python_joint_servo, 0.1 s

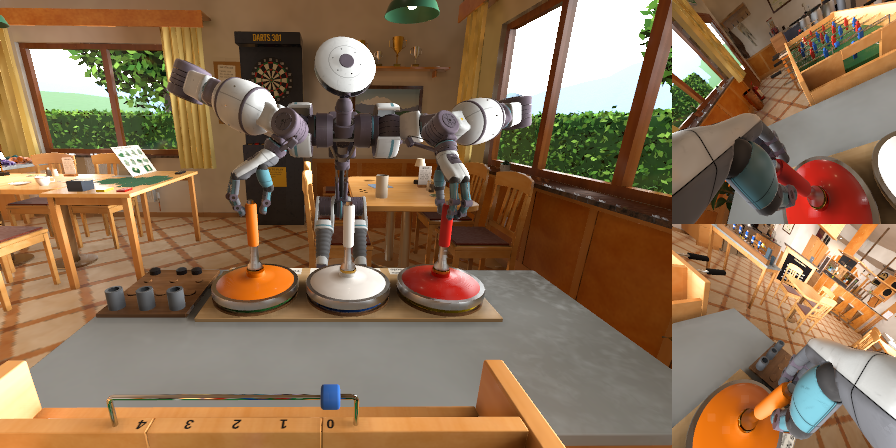R joints 147 43 -123 114 -98 101 -37, 680 -272 280, -1 0 -100, 18 -98 0, 36, tips 22 30 153, 30 86 155, 6 86 155. L joints 141 64 -113 125 59 -73 81, 680 283 276, -1 0 -100, -97 -24 1, 36, tips 22 -29 153, 30 -86 154, 6 -86 154. Torso joints 405. Base. Camera 1563 -42 505, -96 1 -29, 1 100 1
right.servo_j([2.570, 0.758, -2.139, 1.984, -1.712, 1.760, -0.641])
right.gripper.move(0.036)
right.move_thumb(0.022, 0.030, 0.153)
right.move_index(0.030, 0.086, 0.155)
right.move_middle(0.006, 0.086, 0.155)
left.servo_j([2.456, 1.126, -1.967, 2.179, 1.030, -1.275, 1.406])
left.gripper.move(0.036)
left.move_thumb(0.022, -0.029, 0.153)
left.move_index(0.030, -0.086, 0.154)
left.move_middle(0.006, -0.086, 0.154)
torso.move(0.405)
base.move(0.000, 0.000, 0.000)

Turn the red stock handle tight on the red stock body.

right.servo_j([2.608, 0.876, -2.162, 2.116, -1.943, 1.572, -1.025])
right.move_thumb(0.021, 0.030, 0.153)
left.servo_j([2.439, 0.986, -1.957, 2.143, 1.066, -1.593, 1.877])
left.move_thumb(0.021, -0.029, 0.153)
